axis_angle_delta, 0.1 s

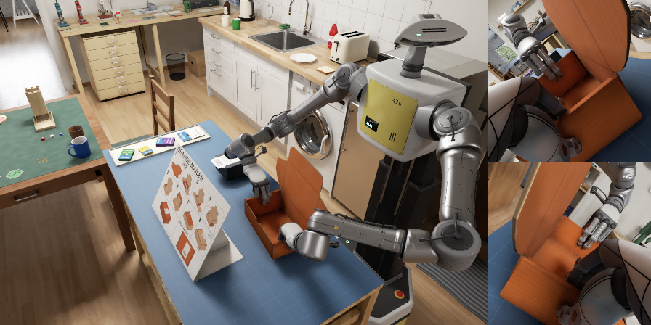R 546 -136 57, 1 22 -97, 7 97 22, 13, tips 17 41 132, 25 70 135, 7 70 135, -11 44 66. L 576 104 47, 0 -25 -97, 13 96 -24, 3, tips 18 -45 132, 25 -64 135, 6 -63 135, -11 -47 60. Base. Camera 1075 748 992, -37 -72 -59, -89 46 -1

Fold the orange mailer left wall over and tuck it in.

right position: 0.2 -0.1 0.1; rotation: 0.97 -0.24 0.02 1.0; gripper: 0.0; thumb: 0.0 1.4 -0.5; index: -0.1 -0.9 -0.2; middle: -0.1 -0.9 -0.3; ring: 0.0 0.1 -0.1
left position: -0.6 0.2 -1.1; rotation: 0.10 0.98 0.19 2.6; gripper: 0.0; thumb: 0.4 -3.4 -1.9; index: -0.2 1.9 -0.8; middle: -0.1 1.7 -1.0; ring: 0.0 0.1 0.0
base: 0.0 0.0 0.0
